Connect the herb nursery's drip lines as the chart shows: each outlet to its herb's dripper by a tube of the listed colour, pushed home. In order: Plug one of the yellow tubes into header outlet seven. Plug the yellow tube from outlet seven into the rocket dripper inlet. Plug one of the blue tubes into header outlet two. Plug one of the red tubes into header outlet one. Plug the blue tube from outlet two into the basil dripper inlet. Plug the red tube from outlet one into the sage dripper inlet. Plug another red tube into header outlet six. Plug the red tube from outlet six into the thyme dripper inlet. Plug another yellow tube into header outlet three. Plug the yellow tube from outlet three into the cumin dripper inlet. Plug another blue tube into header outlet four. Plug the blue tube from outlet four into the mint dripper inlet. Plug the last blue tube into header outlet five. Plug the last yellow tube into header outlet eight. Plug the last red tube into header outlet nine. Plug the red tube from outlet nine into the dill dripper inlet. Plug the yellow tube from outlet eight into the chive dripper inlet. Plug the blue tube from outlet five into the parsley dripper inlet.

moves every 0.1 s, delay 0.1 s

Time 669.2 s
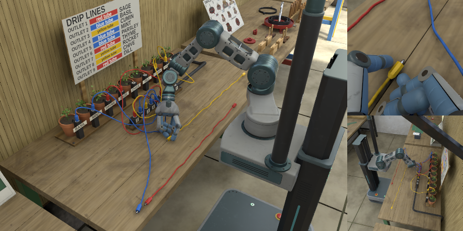C535 R488725534494575434425540553017t500459657i483500622m500494644r523500594e534623576

R500501500m500497497
Rm500496496
Rm500495495
Rm500494495
Rt500507503m500499500
Rm500496498
Rt500508502m500496497
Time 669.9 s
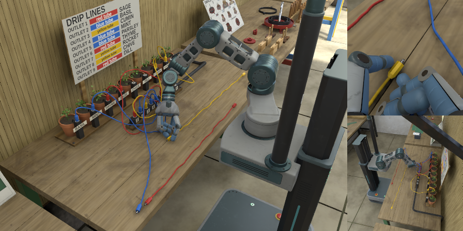C535 R488725534494575434425540553013t500462659i483500622m500494644r523500594e534623576

Rt500513499m500495496
Rt500514499m500494495
Rt500514498m500495496
Rt500516496m500494495
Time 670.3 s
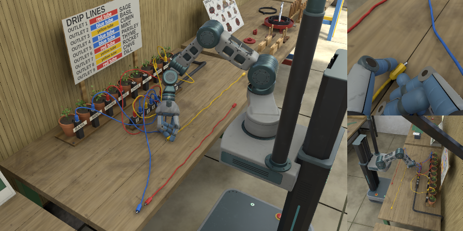C535 R488724534494575434425541552007t500468661i483500622m500494644r523500594e534623576

Rt500520493m500493494
Rt500522491m500492493
Rt500522491m500491492
Rm500490491
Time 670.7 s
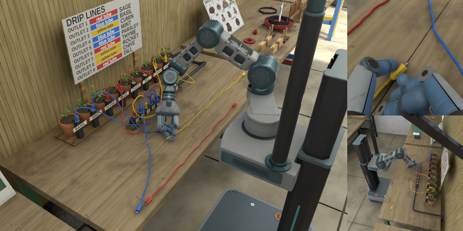C535 R489724534495574433425541552005t500471661i483500622m500495645r523500594e534623576

Rt500522490m500490491
hold
R498501502
R498492502t500521491m500490492
